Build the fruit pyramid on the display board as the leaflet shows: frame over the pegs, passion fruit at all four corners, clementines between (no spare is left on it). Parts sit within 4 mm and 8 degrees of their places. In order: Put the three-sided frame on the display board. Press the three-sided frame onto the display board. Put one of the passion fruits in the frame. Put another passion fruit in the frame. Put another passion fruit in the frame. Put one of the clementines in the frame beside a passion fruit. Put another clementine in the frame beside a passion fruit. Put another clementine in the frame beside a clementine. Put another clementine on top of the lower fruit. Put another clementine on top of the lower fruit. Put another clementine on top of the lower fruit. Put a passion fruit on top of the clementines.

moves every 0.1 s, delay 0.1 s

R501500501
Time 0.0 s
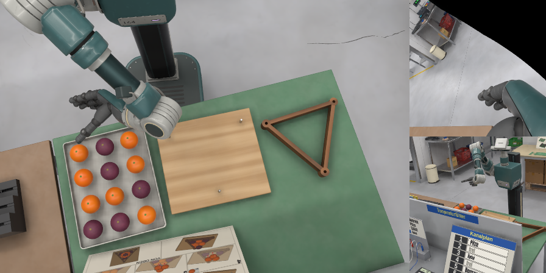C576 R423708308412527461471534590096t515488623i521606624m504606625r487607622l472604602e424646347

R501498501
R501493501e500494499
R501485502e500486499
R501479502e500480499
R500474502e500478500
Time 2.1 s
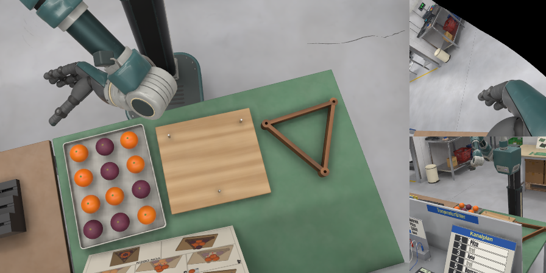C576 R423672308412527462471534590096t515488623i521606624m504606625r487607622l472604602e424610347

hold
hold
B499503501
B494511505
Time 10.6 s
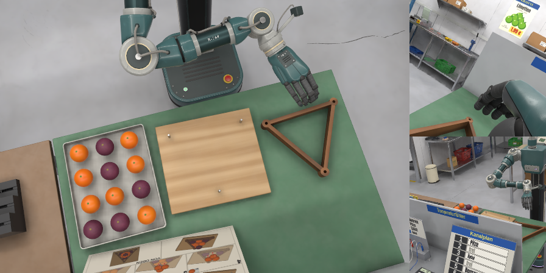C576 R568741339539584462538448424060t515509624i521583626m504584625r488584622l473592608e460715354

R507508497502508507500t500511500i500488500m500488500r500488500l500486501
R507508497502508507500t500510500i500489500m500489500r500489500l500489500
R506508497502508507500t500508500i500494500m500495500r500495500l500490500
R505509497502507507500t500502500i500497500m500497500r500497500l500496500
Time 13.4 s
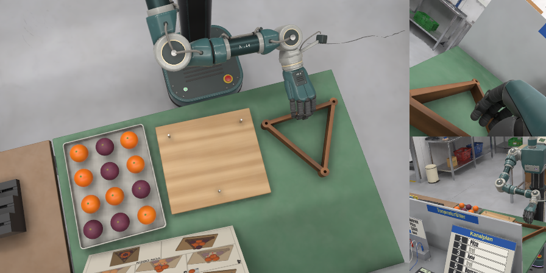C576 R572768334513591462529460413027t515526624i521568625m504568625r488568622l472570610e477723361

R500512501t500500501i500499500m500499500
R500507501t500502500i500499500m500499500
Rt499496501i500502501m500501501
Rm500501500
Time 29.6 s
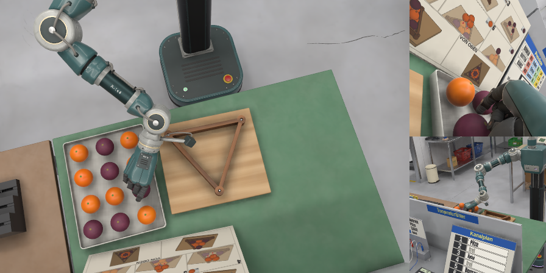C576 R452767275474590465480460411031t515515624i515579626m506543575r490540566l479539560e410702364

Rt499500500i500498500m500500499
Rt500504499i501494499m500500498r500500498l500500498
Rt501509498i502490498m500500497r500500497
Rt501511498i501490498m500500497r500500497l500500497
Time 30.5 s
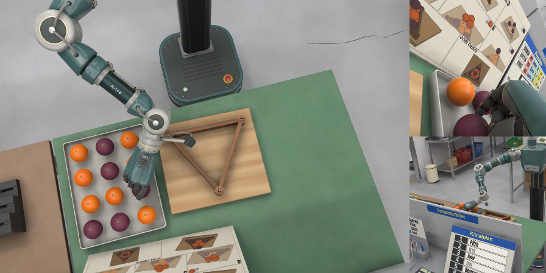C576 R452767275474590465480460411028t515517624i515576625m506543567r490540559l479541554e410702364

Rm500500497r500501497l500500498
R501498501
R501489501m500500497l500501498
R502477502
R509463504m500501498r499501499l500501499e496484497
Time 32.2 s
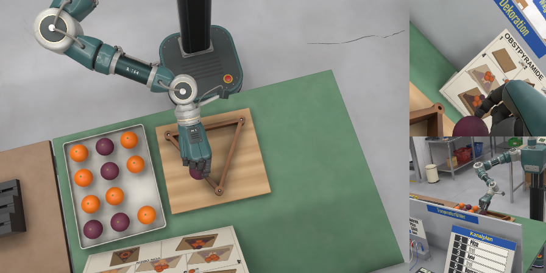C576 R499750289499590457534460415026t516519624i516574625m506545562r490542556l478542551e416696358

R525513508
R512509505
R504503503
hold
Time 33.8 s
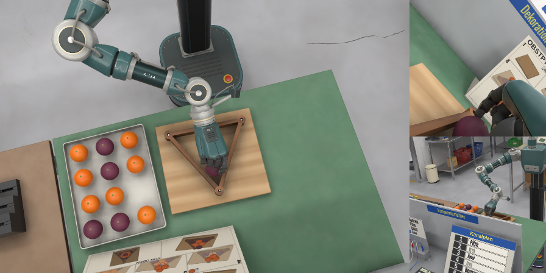C576 R506761291499590457537460416026t516519624i516574625m506545562r490542556l478542551e421704358

R500505501
hold
hold
hold
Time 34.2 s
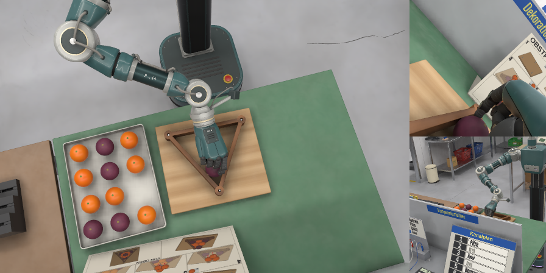C576 R506763291499590457537460416026t516519624i516574625m506545562r490542556l478542551e422705358

Rt501506499i500495499
Rt499500500i500499500
Rt500499500i500501500
Rt500499500i500501500
Rt500498500i500502500
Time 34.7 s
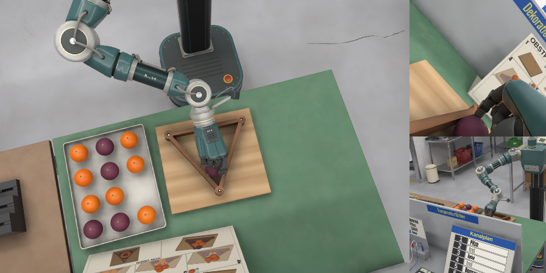C576 R506763291499590457537460416029t515516624i515576625m506545562r490542556l478542551e422705358

Rt500497500i500503500
hold
Ri500502500m500499504r500498502l500499501
Rm500498507r500498506l501498505
Ri500501500m500499509r500499505l501499504
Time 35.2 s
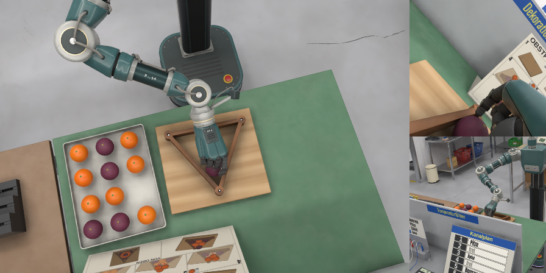C576 R506763291499590457537460416033t515514624i515579625m506544565r490541557l478541551e422705358

Rr500500503l500499502
Rm500501504r500500502l501498503
Rr500500502
Rm500500502r500500502
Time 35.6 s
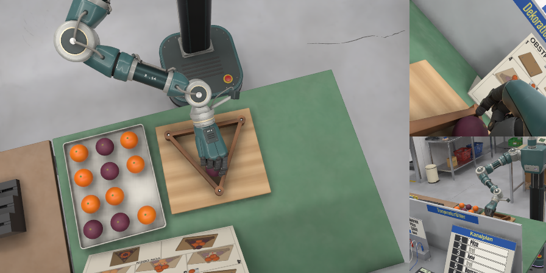C576 R506763291499590457537460416033t515514624i515580625m506543573r490540562l479538556e422705358

R500495501r500500502l500500501e498495499
R497487501r500500502e495490499
R488480501t500496500i500505500r500500502l500501501e486486502
R474476501e475483508
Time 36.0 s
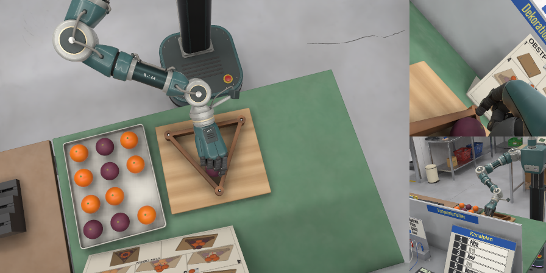C576 R505760291500590457537460416033t515514624i515580625m506543574r490540565l479538558e419701358

R461477500500499501500i500503500l500501501e466479514
R453482498501496504500
R450489498502492507500l500500501
R449493498502490510500
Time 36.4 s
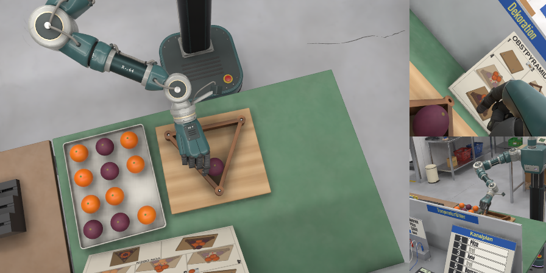C576 R488752291498591458541462417039t515510624i515584625m506543574r490540566l479539559e405692365

R448496498502490510500
R448498498502491510500
R448499498502491509500e476479523
R448500499502490509500
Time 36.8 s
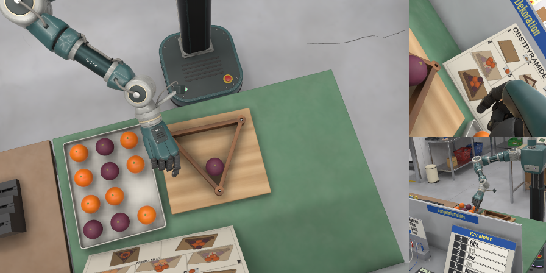C576 R466750290490591460557472423039t515510624i515584625m506543574r490540566l479539560e393684375

R447500498502490510500
R448502498502490511500
R449504498502491509500
R450507498501495505500
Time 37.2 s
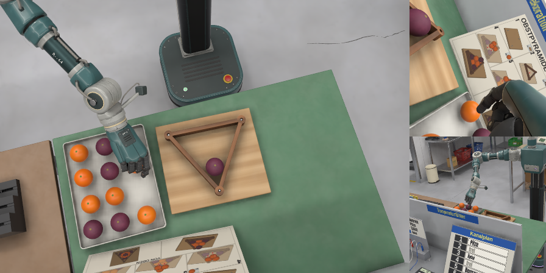C576 R444751289484591461570483431039t515510624i515584625m506543574r490540566l479539560e387678383

R457510499500498502500
R471513500
R486511500500500501500
R496507501
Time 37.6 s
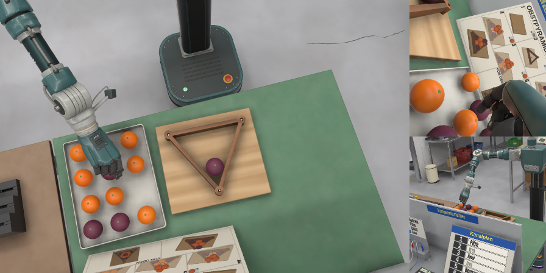C576 R428756288482590461573485433039t515510624i515584625m506543574r490540566l479539560e385677386

hold
hold
hold
hold
hold
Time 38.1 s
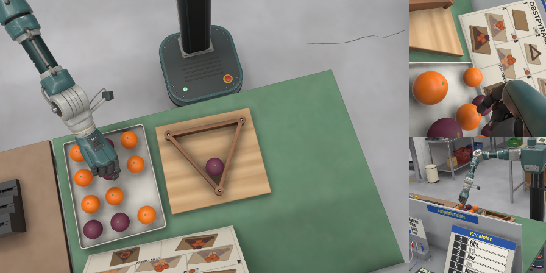C576 R428757288482590461573486433039t515510624i515584625m506543574r490540566l479539560e385678386

R502500503
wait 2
R502499502
hold
R502500502
R502505503
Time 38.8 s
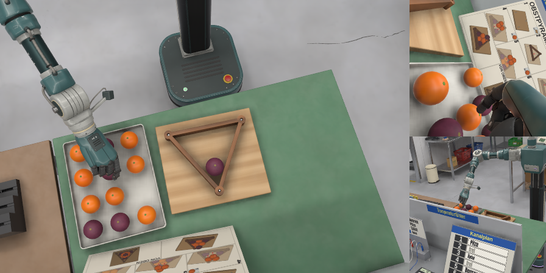C576 R428757288482590461573486433039t515510624i515584625m506543574r490540566l479539560e385678386

R502512505
R502519506
R502522505500500500500
R502519503
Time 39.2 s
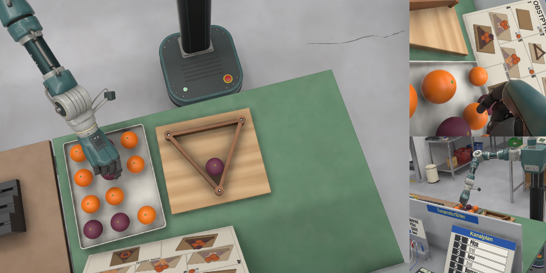C576 R428762290482590461573486433039t515510624i515584625m506543574r490540566l479539560e385680385

R501514502
hold
R501502502
hold
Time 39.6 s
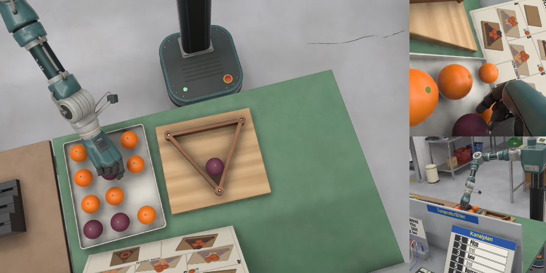C576 R428767290482590461573486433039t515510624i515584625m506543574r490540566l479539560e386682384

R502500502t500503500i500497500
Rt500509500i500491500
Rt500512500i500488500
R501499501t500511500i500489500
Rt500501500i500498500
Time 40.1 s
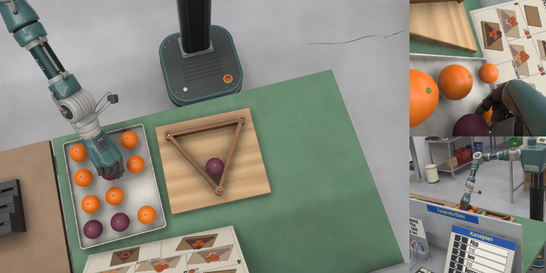C576 R428767290482590461573486433030t515516624i515577626m506543574r490540566l479539560e386682384

Rt500504499i501494499m500500498r500500499l500500498
Rt501509499i502490498m500500497r500500497l501500497
Rt501511499m500500497
Rt501513498i501489498m500500497r500500497l501501497
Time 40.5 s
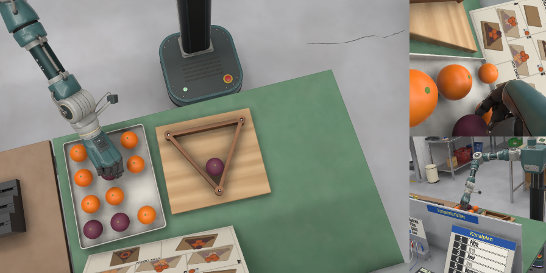C576 R428767290482590461573486433029t515516624i516576625m506543572r490540564l479539557e386682384

Rm500500497r500500497
Ri500489498m500500497l500500498
Rm500500497r500500497l500500498
hold
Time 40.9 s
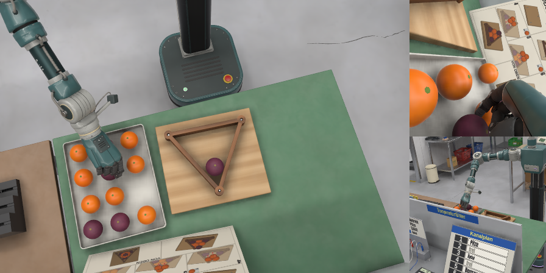C576 R428767290482590461573486433028t515517624i515576625m506543568r491540560l479540555e386682384

Rm500500497r500501497l500501498
R501498502
R501489502
R503477502m500501498r499501499l500501499
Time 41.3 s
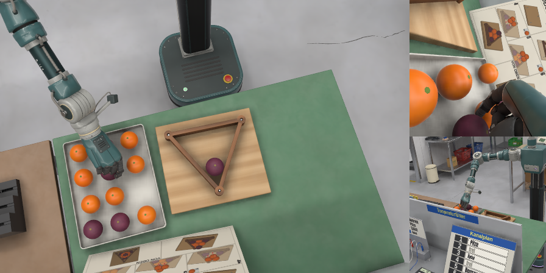C576 R428766290482590461573486433028t515517624i515576625m506543565r491541557l479541552e386682385

R510464505
R520459509500499500500e494486507
R535464513500497500500t500512499m500501499r500501499
R546475516500493500500
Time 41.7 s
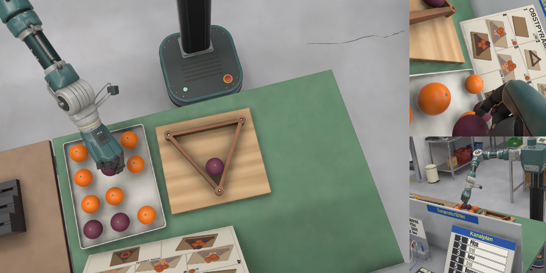C576 R438750293483590461575485435029t515516624i515576625m506545563r490542556l478541551e384677388

R549486517501487501500
R545492516501482501500
R544495515500480500500
R544497516500480499500
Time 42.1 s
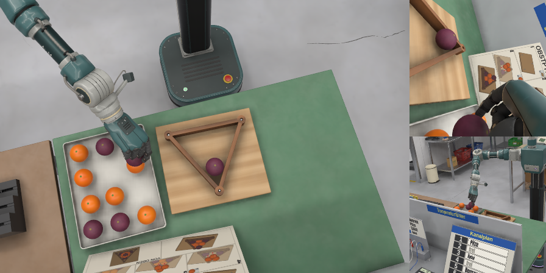C576 R454747298491591459587487452029t515517625i515576625m506545562r490542556l478541551e386675384

R547498517500480500500
R549498517500480500500
R550499517500479500500
R548499517501479500500
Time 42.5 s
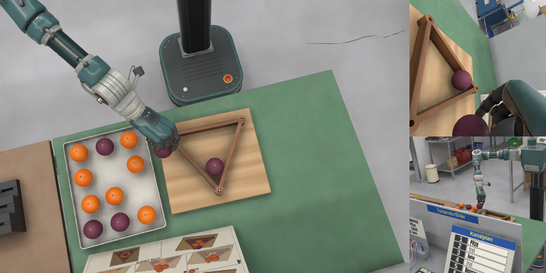C576 R474747303503591458597487478029t515517625i515576625m506545562r490542556l478541551e392674376

R545500516501479500500
R542500515500480499500e519504479
R540501514500480499500e519506481
R540501514500481500500e521510481
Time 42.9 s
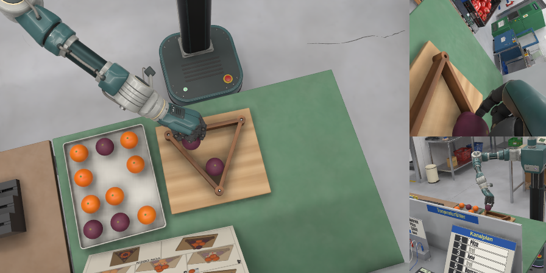C576 R492747309515591461599486506029t515516625i515576625m506545562r490542556l478541551e400675367

R545504516500486500500e525509479
R548506516500493500500e528501478
R540510514e526498481
R527512510e521500486
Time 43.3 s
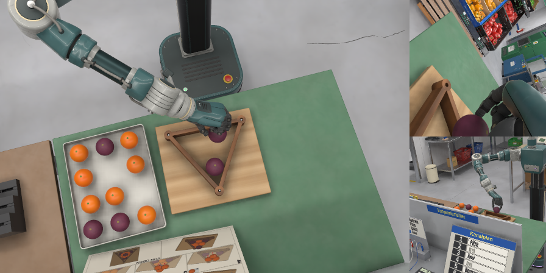C576 R510750314520591464597486519029t515517625i515576625m506545562r490542556l478541551e411676358

R513508506e511501493
Rt499512498r500501500e503502498
R501499502
hold
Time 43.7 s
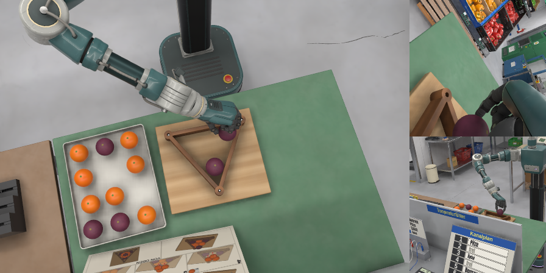C576 R513752315520591464597486519029t514517624i515576625m506545562r490543556l478541551e414676356

R501501502
R499507503
R498514504
R498521504
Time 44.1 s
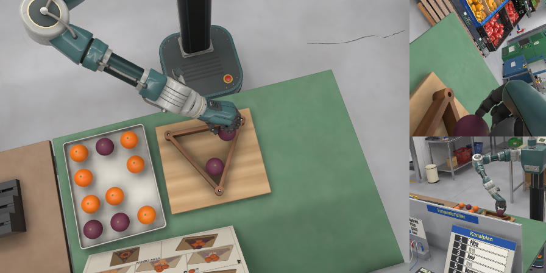C576 R512755316520591464597486519029t514517624i515576625m506545562r490543556l478541551e414678357

R499523503
R500519502
R501512502e501507500
R501505502
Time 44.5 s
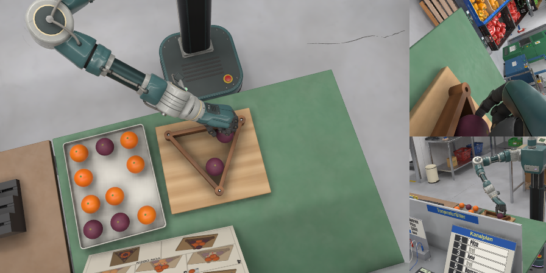C576 R512763316520591464597486519029t514517624i515576625m506545562r490543556l478541551e415683356

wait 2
R501499502
hold
Rt501506499i501494499
Rt501500500i500499500
Rt500499500i500501500
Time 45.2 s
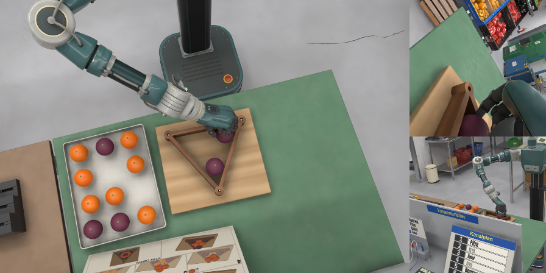C576 R512764316520591464597486519030t514516624i515576625m506545562r490543556l478541551e415682356

Rt500499500i500502500
Rt499498500i500502500
Ri500502500
Rt500498500
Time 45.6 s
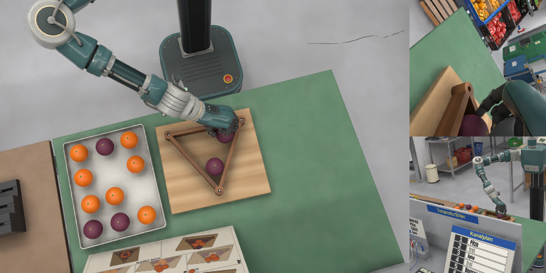C576 R512764316520591464597486519033t514514625i515578625m506545562r490543556l478541551e415682356

Rm500499503r500499502l500499501
Ri500501500m500499505r500500503l500500503
Rt501500500m500500506r500500504l500499503
Rm500500506r500499503l501497504
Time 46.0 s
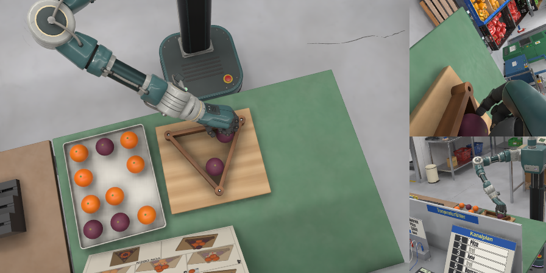C576 R512764316520591464597486519035t514512624i515580625m506544566r490543559l478541553e415682356

Rt500501500m500500505r500499503l501498503
R501495502m500499504l501499503
R500487502m500499503r500500502
R491477501t500496500i500504500r500500502l500500502
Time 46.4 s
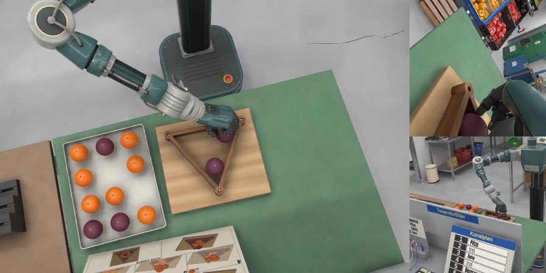C576 R512763316520591464597486519034t515513625i515580625m506544573r490542562l479539557e414681356

R477471499
R464473498500502501500r500500502
R456480497500505502500r500499501l500501501e469491524
R455488497501510503500r500499501e472487523
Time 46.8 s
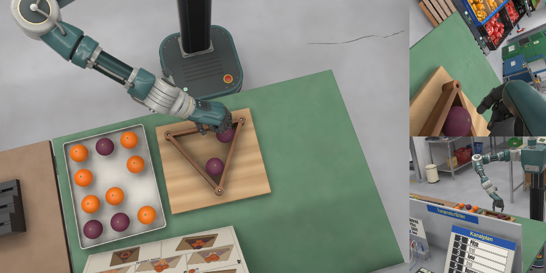C576 R501752315519591463598487517039t515509625i515584625m506543574r490541565l479539559e403677365

R458493497501514505500r500499501e478484521
R459496497502517506500e482485519
R458496496501518507500
R455498496501519507500
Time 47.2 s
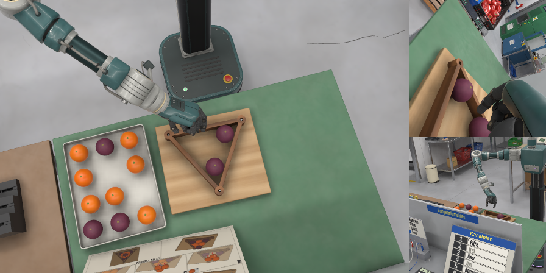C576 R482749314505593463600493497040t515509624i515584625m506543574r490540566l479539560e394671373

R453499496501519506500
R452500495502519506500
R453500496502518506500
R456500495501518507500
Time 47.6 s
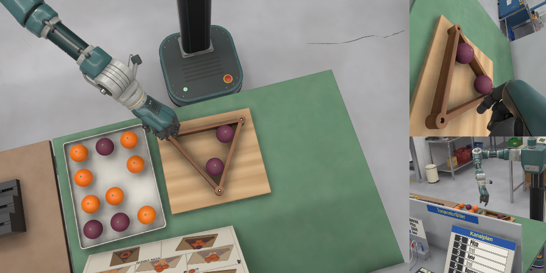C576 R462749312488593466596502471040t515509624i515584625m506543574r490540566l479539560e387672383

R459500496501518507500
R461501496501518506500
R460503496501517506500
R457507495501513505500
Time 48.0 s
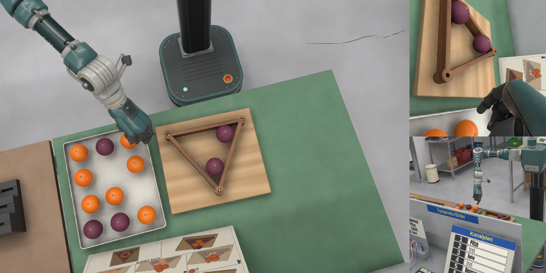C576 R444750310472592473585510448040t515509624i515584625m506543574r490540566l479539560e383674389

R453511495
R458514497500502501500
R472516498
R487513499
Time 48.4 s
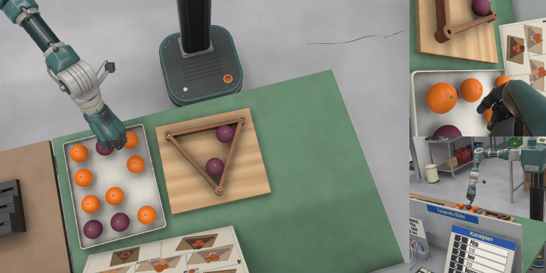C576 R426755308467591476579513441040t515509624i515584625m506543574r490540566l479539560e380676395

R497507500
hold
hold
hold
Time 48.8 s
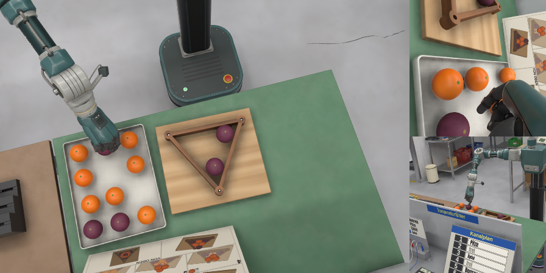C576 R424758308467591476580514441040t515509624i515584625m506543574r490540566l479539560e380676395

hold
hold
R500499501
hold
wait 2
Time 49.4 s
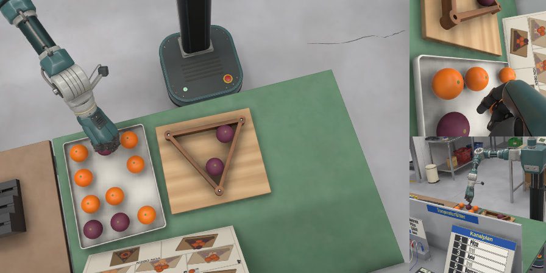C576 R424758308467591476580514441040t515509624i515584625m506543574r490540566l479539560e380676395

R501511501
R501522501
R501526501
R502521501
